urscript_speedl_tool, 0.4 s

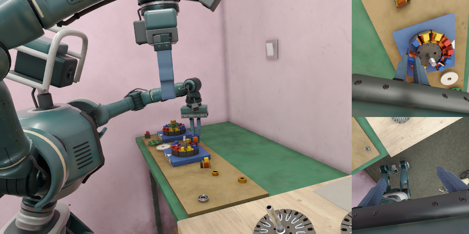R -19 55 469, 0 100 0, 3 0 -100, 110. L 55 342 1116, 0 100 0, -97 0 23, 14. Base. Camera 465, -2 23 97, 100 10 0

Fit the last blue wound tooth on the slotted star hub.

speedl(in_tool([0.000, 0.000, 0.000, 0.00, 0.00, 0.00]), a=5) # right
rq_move(0) # right
speedl(in_tool([-0.002, 0.001, 0.023, 0.00, 0.00, 0.00]), a=5) # left
rq_move(255) # left
set_base([0.000, 0.000, 0.000])
